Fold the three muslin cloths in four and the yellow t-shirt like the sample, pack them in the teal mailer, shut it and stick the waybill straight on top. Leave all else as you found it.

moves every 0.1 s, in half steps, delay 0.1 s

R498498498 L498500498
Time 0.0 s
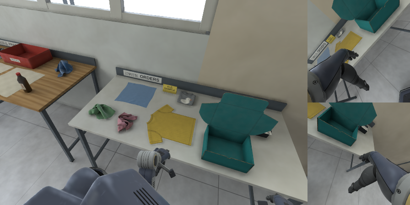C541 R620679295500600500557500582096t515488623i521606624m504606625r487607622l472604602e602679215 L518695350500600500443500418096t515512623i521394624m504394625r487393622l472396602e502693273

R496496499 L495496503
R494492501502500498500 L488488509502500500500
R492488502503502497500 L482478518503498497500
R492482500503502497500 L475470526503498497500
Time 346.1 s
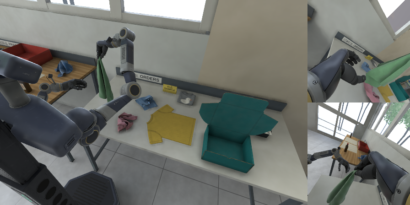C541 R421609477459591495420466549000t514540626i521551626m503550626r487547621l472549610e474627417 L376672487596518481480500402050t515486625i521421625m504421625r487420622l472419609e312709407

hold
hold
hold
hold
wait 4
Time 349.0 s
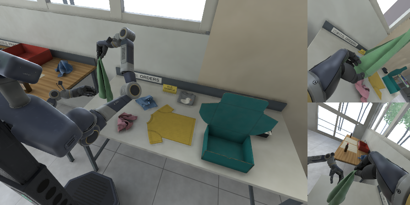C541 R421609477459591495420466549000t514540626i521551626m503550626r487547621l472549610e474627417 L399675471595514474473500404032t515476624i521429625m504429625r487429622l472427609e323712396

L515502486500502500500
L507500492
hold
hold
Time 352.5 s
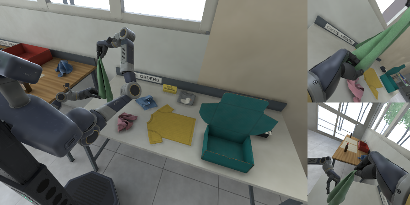C541 R421609477459591495420466549000t514540626i521551626m503550626r487547621l472549610e474627417 L412674464595514472472500404005t515464624i521444625m504444625r487444622l473442610e323712397

Lt500496500r500506500l500506500
Lt500496500i500506499m500505500l500506500
Lt500496500i500506498m500505500r500505500l500506500
Lt500495500m500505500
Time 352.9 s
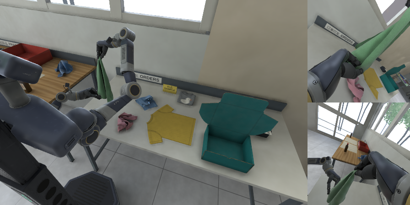C541 R421609477459591495420466549000t514540626i521551626m503550626r487547621l472549610e474627417 L412674464595514472472500404000t515461625i521448626m504448625r487450622l472448610e323712397

Lt500494500m500505500
Li500504499m500501500
Lt501492498i499504499m500502499
Lt501486495i499507497m500504497
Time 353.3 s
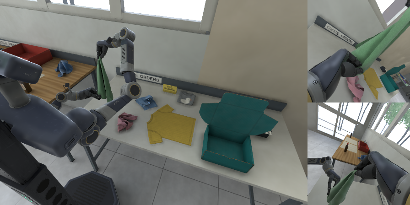C541 R421609477459591495420466549000t514540626i521551626m503550626r487547621l472549610e474627417 L412674464595514472472500404000t515461626i522449626m504451626r487453622l472451610e323712397

hold
hold
Lm501504499
hold
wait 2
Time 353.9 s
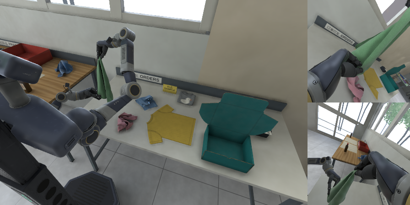C541 R421609477459591495420466549000t514540626i521551626m503550626r487547621l472549610e474627417 L412674464595514472472500404000t515460625i522448626m504452626r487453622l472451610e323712397

Lm500503498
hold
R499500496500502500500 L494496499500500502500
R501504494500506500500e514508489 L488492503503500505500
R505508493500512500500 L481490506506500509500
R507512492498518500500 L475486508506500511500
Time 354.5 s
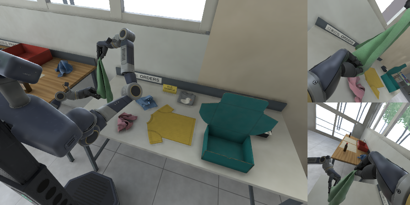C541 R422610477458591497422466553000t514540626i521551626m503550626r487547621l472549610e476628415 L410673465594519473472501404000t515460625i522448626m504452626r487453622l472451610e321712400

R506516490498520500500 L470482511507500515500
R506516490500522500500 L466478514510500518500
R508518490498524500500 L466478514511502520500
R508518490498526498500 L466478514511502520500
